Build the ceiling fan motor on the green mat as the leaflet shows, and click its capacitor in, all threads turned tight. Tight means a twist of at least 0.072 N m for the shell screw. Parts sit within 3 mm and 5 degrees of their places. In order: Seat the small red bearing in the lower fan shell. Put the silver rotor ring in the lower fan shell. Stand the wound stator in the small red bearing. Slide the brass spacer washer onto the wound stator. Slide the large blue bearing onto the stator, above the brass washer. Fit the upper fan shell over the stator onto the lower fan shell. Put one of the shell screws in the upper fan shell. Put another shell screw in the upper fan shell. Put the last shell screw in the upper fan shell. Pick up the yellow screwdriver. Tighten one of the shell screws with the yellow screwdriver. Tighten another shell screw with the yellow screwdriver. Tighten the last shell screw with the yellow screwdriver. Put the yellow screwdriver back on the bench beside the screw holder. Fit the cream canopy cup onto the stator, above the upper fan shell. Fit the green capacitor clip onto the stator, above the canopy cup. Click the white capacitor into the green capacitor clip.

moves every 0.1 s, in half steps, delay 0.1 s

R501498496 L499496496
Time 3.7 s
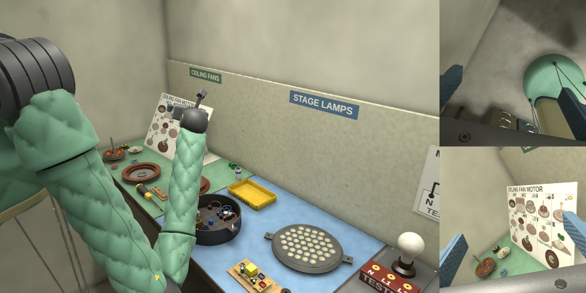C524 R464580528477507597593530520110e459649374 L310617558500600500584500446110e207598497

R494488499503498504500 L502504489498500498500e495488505
R485474505507496507500 L507518479495498497500e483472505
R468448513516492514500 L514540461489496494500e471452507
R451420520526486520500 L521562440484494490500e462436506
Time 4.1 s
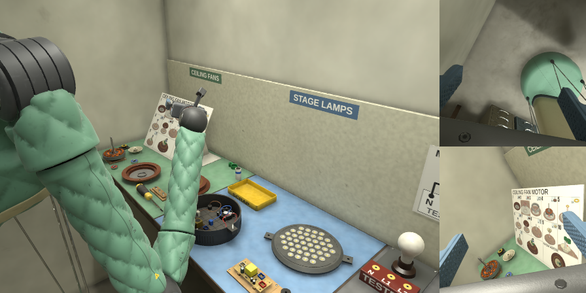C524 R462576529475503597592532523110e459650376 L311620556502600497585497447110e205595496

R437398522531482527500 L524580423478492487500e472460490
R515522492493506493500 L501502496498500498500
hold
L503500493500500500500
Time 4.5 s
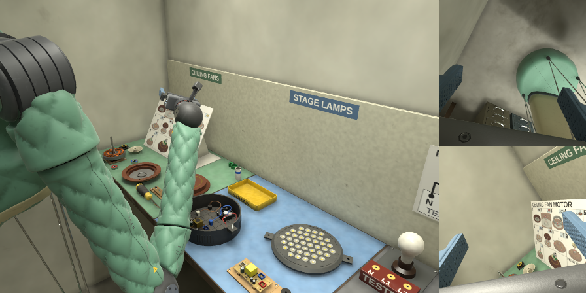C524 R459573531473498596590535526110e455651383 L312623554503600495585495448110e202592496

R500496498
hold
B499497500
B496487500
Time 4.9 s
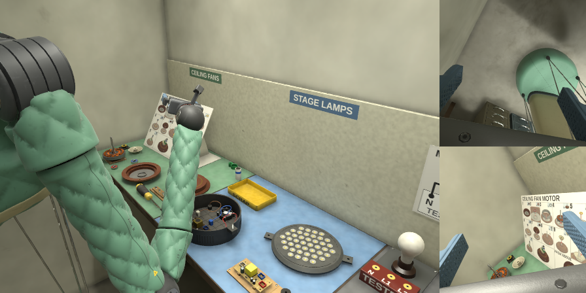C524 R459573531474499596591534525110e457650379 L312623554503600495585495448110e203592496

B491473500
B487464500
B487463501
B491472501
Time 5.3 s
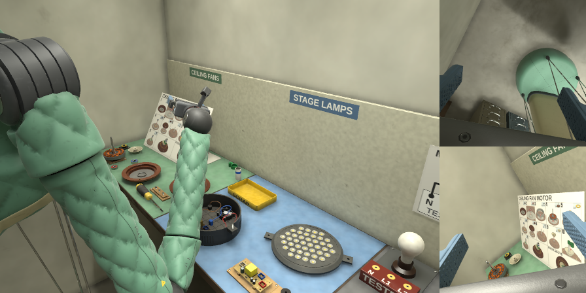C524 R467573521474499596591534525110e464650370 L320623544503600495585495448110e209592489

B495486500
hold
R486500516
hold
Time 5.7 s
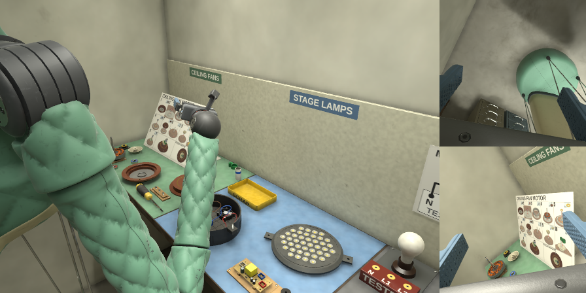C524 R471573516474499596590534525110e468650366 L323623539503600495585495448110e214592482

hold
hold
hold
hold
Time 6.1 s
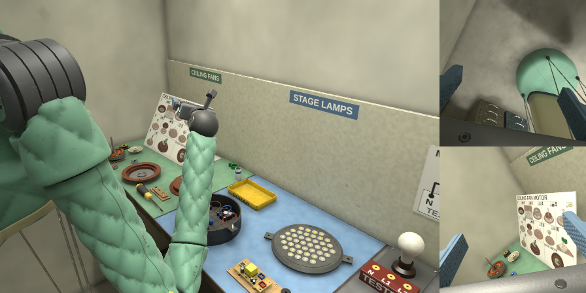C524 R470573516474499596591534525110e468650364 L323623539503600495585495448110e213592483

hold
hold
hold
Re517494495 L501496496
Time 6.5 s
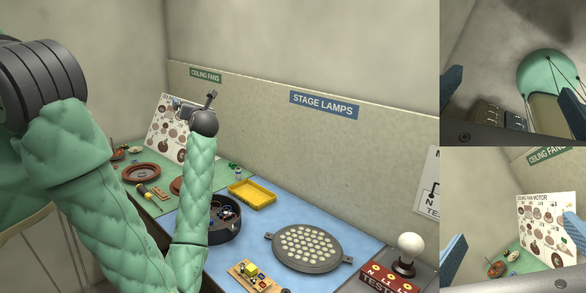C524 R470573517474499596591534525110e468650365 L323623540503600495585495448110e213592482

Re540484485
Re554476481
Re558474483
Re558474485
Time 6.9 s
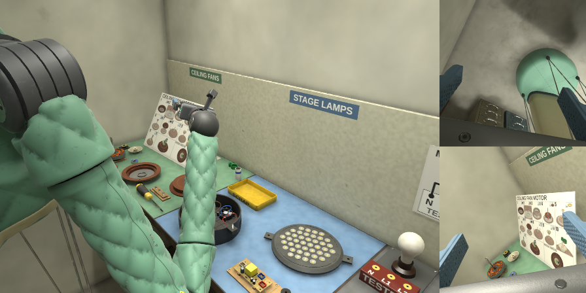C524 R470573516474499596591534525110e475647361 L323623539503600495585495448110e213592483

Re554472485
Re554470485
R497498496e553470487 L499498496
R490494502503494504500 L502508486498498498500e491484506
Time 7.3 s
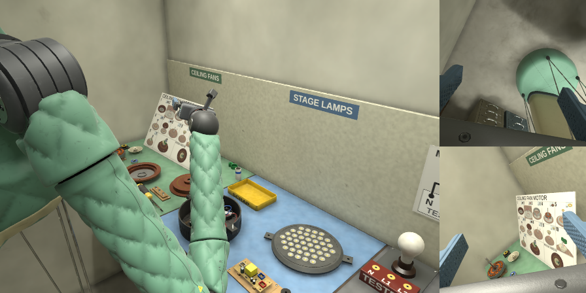C524 R470573517474499596591534525110e486642357 L323623540503600495585495448110e213592482

R477488508508488509500 L503524471493494495500e482470501
R456478519513478518500 L506548450485490492500e488496476
R438470528517470528500 L507570432478484487500
R432456533522466533500e518494560 L511584419475482486500
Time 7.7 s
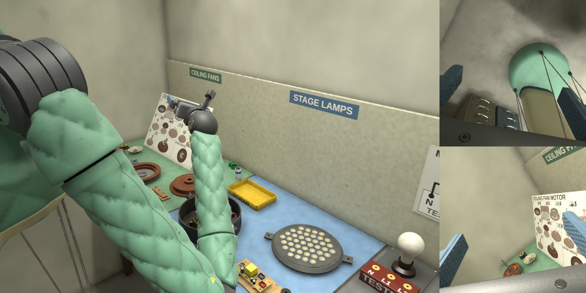C524 R463571520463490592583540538110e493638358 L324631533508599487587487453110e211589480

R434452529522466535500e472524575 L511586415475480486500
R438442528523466541500e426546591 L514582411473480484500
R441436526523466543500e410548596 L516574410473482484500
R446428527526466548500e405542602 L521566403473482486500
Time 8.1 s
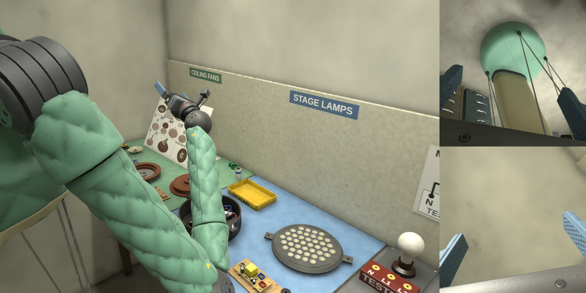C524 R450560527449464578558552563110e489641372 L327649515522593471590470470110e212601460

R454424528526466550500e403532605 L526556399476482488500
R462420530525466555500e402524611 L531552392475480486500
R469422531523466555500e404514611 L531548392475480486500
R475424536518466552500e396508612 L529544400478484487500
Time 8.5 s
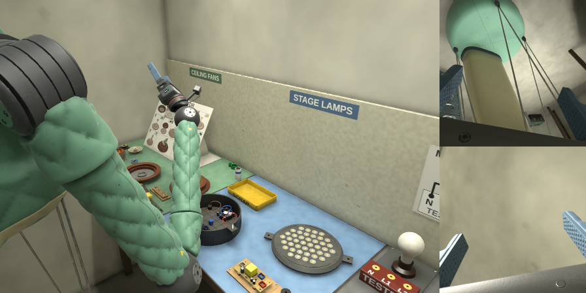C524 R440545534451433556520554582110e469648394 L333661494536584459589456490110e216609439

R479422544516468550500e385500618 L525536415480486489500
R477424558506476536500e419484612 L517524441485490492500
R472426575497486521500e466470605 L510516462491494495500
R470426588489492510500 L507506481496496499500
